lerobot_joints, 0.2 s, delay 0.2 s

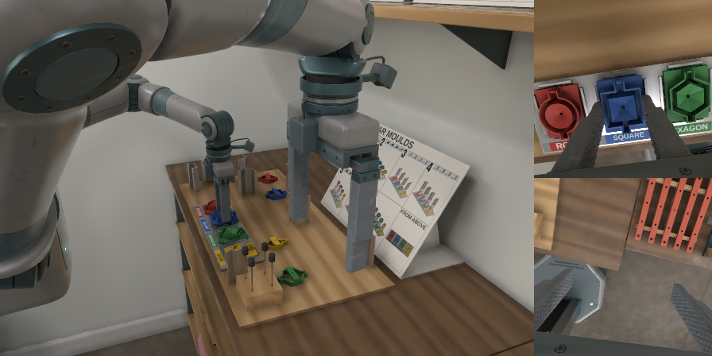R joints -14 132 27 117 -50 79 -142, 455 -361 342, 0 0 -100, 0 -100 0, 128. L joints 89 54 -98 119 85 -82 61, 522 275 47, 0 0 -100, -9 -100 0, 48. Torso joints 671. Base. Camera 187 -776 638, 38 83 -41, 91 -42 -2
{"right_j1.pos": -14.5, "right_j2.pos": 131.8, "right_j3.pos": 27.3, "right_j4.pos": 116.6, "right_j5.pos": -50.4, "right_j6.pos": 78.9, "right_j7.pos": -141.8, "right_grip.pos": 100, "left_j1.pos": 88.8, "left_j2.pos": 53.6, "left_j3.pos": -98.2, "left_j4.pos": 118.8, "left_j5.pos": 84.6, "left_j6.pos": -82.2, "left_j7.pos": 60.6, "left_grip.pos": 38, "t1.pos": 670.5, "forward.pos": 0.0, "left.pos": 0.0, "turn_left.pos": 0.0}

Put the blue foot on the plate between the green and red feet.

{"right_j1.pos": -14.5, "right_j2.pos": 131.8, "right_j3.pos": 27.3, "right_j4.pos": 116.6, "right_j5.pos": -50.4, "right_j6.pos": 78.8, "right_j7.pos": -141.8, "right_grip.pos": 100, "left_j1.pos": 87.8, "left_j2.pos": 53.5, "left_j3.pos": -98.5, "left_j4.pos": 118.7, "left_j5.pos": 83.5, "left_j6.pos": -81.4, "left_j7.pos": 60.7, "left_grip.pos": 30, "t1.pos": 670.5, "forward.pos": 0.1, "left.pos": -0.2, "turn_left.pos": 0.0}
